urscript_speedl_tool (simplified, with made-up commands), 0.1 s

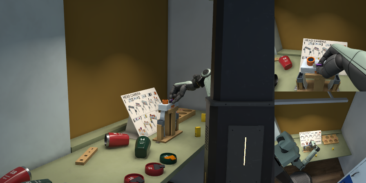R 215 313 1604, -52 83 -21, -63 -21 75, 0, tips 20 47 147, 22 70 150, 8 54 78, -13 51 69. Base. Camera 1327, 0 16 99, 100 1 0

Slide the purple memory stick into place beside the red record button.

speedl(in_tool([0.005, 0.004, -0.006, 0.27, -0.01, 0.18]), a=5)
rq_move(255)
set_thumb([0.000, 0.000, 0.000])
set_index([0.000, 0.000, 0.000])
set_middle([0.000, 0.000, 0.000])
set_ring([0.000, 0.000, 0.000])
set_base([0.000, 0.000, 0.00])
